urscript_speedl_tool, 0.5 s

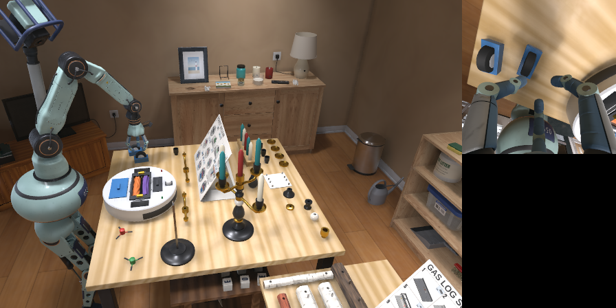R -495 971 1591, -1 100 -2, 20 -2 -98, 46, tips 0 -31 147, 27 16 147, -27 15 147. Base. Camera 1080, 1 53 85, 100 -2 0

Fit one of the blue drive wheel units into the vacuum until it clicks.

speedl(in_tool([0.011, -0.039, 0.025, 0.02, 0.01, -0.13]), a=5)
rq_move(171)
set_thumb([0.000, 0.000, 0.000])
set_index([0.000, 0.000, 0.000])
set_middle([0.000, 0.000, 0.000])
set_base([0.000, 0.000, 0.000])
